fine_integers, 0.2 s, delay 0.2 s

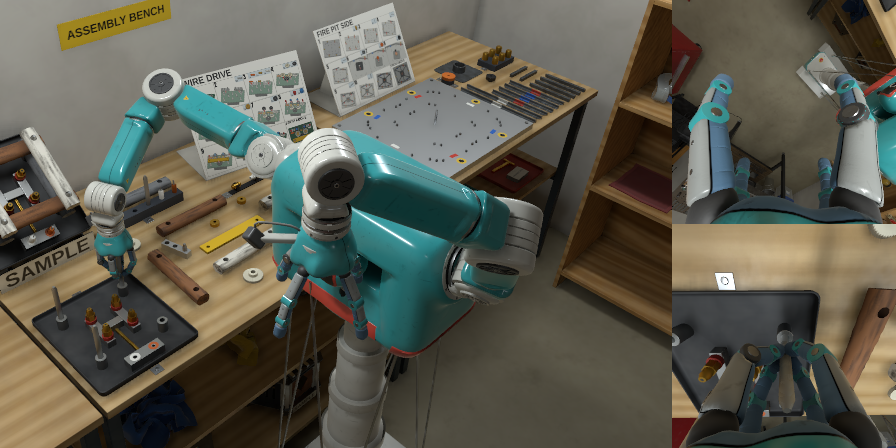R 325 -498 78, -1 1 -100, -70 71 1, 5, tips 0 -7 122, 10 0 123, 0 11 123, -9 0 123. L 433 237 576, 1 0 -100, 0 -100 0, 126, tips 0 73 123, 73 0 123, 0 -73 123, -73 0 123. Base. Camera 944 686 1240, -60 -51 -62, -68 73 6
32488,-49788,7811,11902,-28980,-148,532,0,-745,12227,954,0,12283,0,1127,12263,-919,0,12255,43308,23695,57609,31395,8,83,12610,0,7272,12312,7280,0,12308,0,-7276,12310,-7277,0,12309,0,0,0

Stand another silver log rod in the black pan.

32433,-49811,7624,11882,-28930,-230,1368,0,-1243,12182,1424,0,12269,0,1568,12229,-1379,0,12232,43334,23678,57610,31395,10,66,12610,0,7273,12311,7281,0,12308,0,-7279,12308,-7280,0,12308,-4,-2,0
